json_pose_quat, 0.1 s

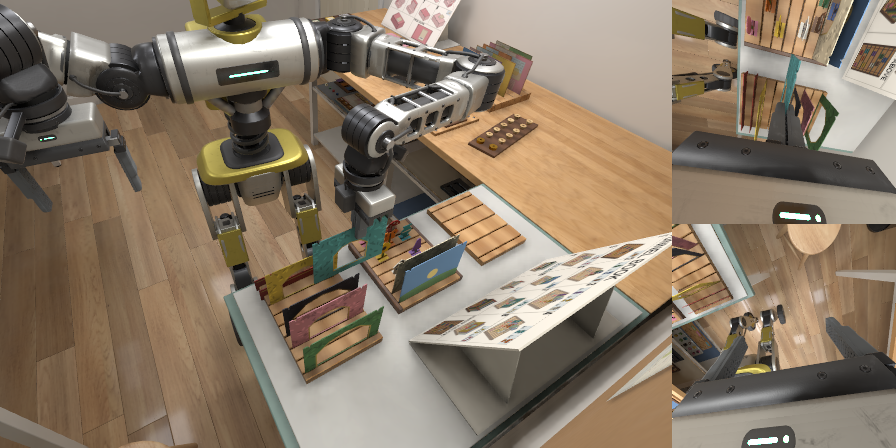R 298 -286 339, 0 0 -100, 0 -100 0, 110. L 410 105 210, 0 0 -100, 99 13 0, 1. Base. Camera 795 -110 700, -62 27 -73, 38 92 2
{"right": {"position": [0.298, -0.286, 0.339], "rotation": [0.001, -1.000, 0.000, 0.000], "gripper": 0.110}, "left": {"position": [0.410, 0.105, 0.210], "rotation": [0.001, 0.661, 0.751, 0.000], "gripper": 0.001}, "base": [0.000, 0.000, 0.000]}

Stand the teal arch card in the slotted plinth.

{"right": {"position": [0.298, -0.286, 0.340], "rotation": [0.000, -1.000, 0.000, 0.000]}, "left": {"position": [0.413, 0.158, 0.218], "rotation": [-0.001, 0.661, 0.751, 0.000], "gripper": 0.000}}
